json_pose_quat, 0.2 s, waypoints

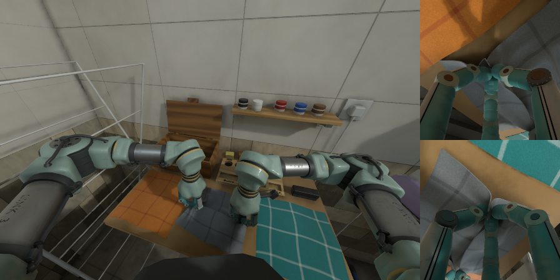R 366 -129 39, 0 0 -100, -90 45 1, 1, tips 0 -9 146, 9 6 143, -4 5 146. L 427 39 40, -1 1 -100, 89 -45 -1, 0, tips 0 11 143, 4 -4 142, -7 -2 142. Base. Head -3 33. Camera 115 -6 532, 83 -5 -55, -6 -100 0
{"right": {"position": [0.366, -0.129, 0.039], "rotation": [0.001, 0.526, -0.850, -0.003], "gripper": 0.001, "thumb": [0.000, -0.009, 0.146], "index": [0.009, 0.006, 0.143], "middle": [-0.004, 0.005, 0.146]}, "left": {"position": [0.427, 0.039, 0.040], "rotation": [0.005, -0.851, -0.525, 0.001], "gripper": 0.000, "thumb": [0.000, 0.011, 0.143], "index": [0.004, -0.004, 0.142], "middle": [-0.007, -0.002, 0.142]}, "base": [0.000, 0.000, 0.000], "head": [-0.058, 0.579]}

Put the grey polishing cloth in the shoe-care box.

{"right": {"position": [0.366, -0.129, 0.043], "rotation": [0.004, 0.526, -0.850, -0.004], "gripper": 0.026, "thumb": [0.000, 0.017, 0.129], "index": [-0.015, -0.009, 0.123], "middle": [0.025, -0.014, 0.119]}, "left": {"position": [0.427, 0.038, 0.043], "rotation": [0.007, -0.851, -0.525, 0.005], "gripper": 0.014, "thumb": [0.000, -0.007, 0.132], "index": [-0.017, 0.009, 0.124], "middle": [0.017, 0.009, 0.123]}}
